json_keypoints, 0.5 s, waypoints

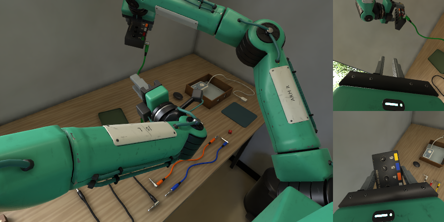R 812 -420 438, 48 -52 -70, -79 -60 -10, 72. L 554 -165 415, 97 -23 3, -2 -24 -97, 24. Camera 224 149 735, 43 -61 -67, -75 -65 12
{"right": {"points": [754.2, -358.0, 523.0, 848.7, -392.6, 443.1, 775.9, -447.9, 433.7]}, "left": {"points": [437.0, -137.3, 410.7, 553.2, -170.2, 393.5, 554.2, -159.7, 436.2]}}

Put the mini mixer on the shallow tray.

{"right": {"points": [784.0, -395.8, 456.3, 881.8, -418.3, 378.8, 832.6, -483.7, 379.0]}, "left": {"points": [436.5, -136.7, 411.2, 552.8, -169.5, 394.2, 553.7, -159.1, 436.9]}}
